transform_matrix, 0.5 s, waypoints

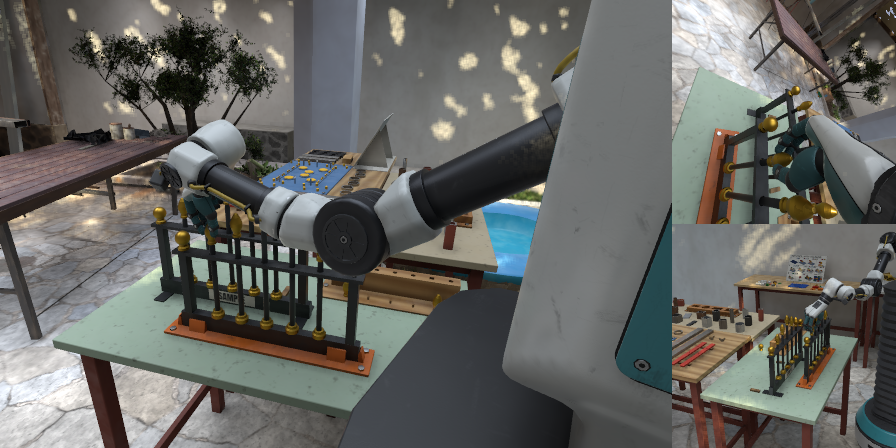R 681 -215 265, -1 -21 -98, 98 -17 2, 15, tips 15 31 124, 24 59 124, 5 63 125, -10 43 56, -22 41 51. Base. Camera 57 250 585, 51 -77 -38, -82 -57 4
matrix: 0.174 0.985 -0.014 0.681 0.962 -0.173 -0.209 -0.215 -0.208 0.023 -0.978 0.265; gripper: 0.015; thumb: 0.015 0.031 0.124; index: 0.024 0.059 0.124; middle: 0.005 0.063 0.125; ring: -0.010 0.043 0.056; little: -0.022 0.041 0.051
base: 0.000 0.000 0.000

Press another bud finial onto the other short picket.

matrix: 0.176 0.984 -0.009 0.681 0.962 -0.174 -0.210 -0.214 -0.208 0.028 -0.978 0.268; gripper: 0.001; thumb: 0.018 0.058 0.113; index: 0.021 0.047 0.120; middle: 0.005 0.048 0.118; ring: -0.010 0.043 0.055
